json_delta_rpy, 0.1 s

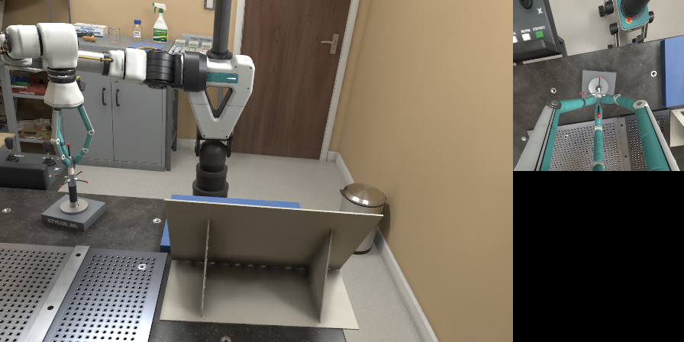R 438 -406 175, 0 0 -100, 72 70 0, 10, tips 0 -11 200, 10 5 200, -10 6 200. Base. Camera 1461 -139 680, -87 19 -45, 15 98 11

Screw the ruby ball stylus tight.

{"arm": {"rotation": {"roll": 0.0, "pitch": 0.0, "yaw": 11.7}, "grip": 0.08, "thumb": {"thumb_x": 0.0, "thumb_y": -1.1, "thumb_z": 0.1}, "index": {"index_x": 0.9, "index_y": 0.7, "index_z": 0.1}, "middle": {"middle_x": -1.2, "middle_y": 0.3, "middle_z": 0.2}}}
